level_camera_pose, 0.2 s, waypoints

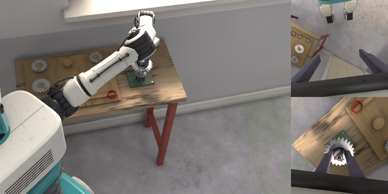R 76 1278 1150, 0 100 0, -85 0 53, 41. L -575 1009 755, 0 100 0, -61 0 -79, 128. Camera 1403, 6 80 60, 100 -7 0
R519819538500600500415500553041 L356752439500600500439500421128

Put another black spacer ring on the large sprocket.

R519820538500600500415500553051
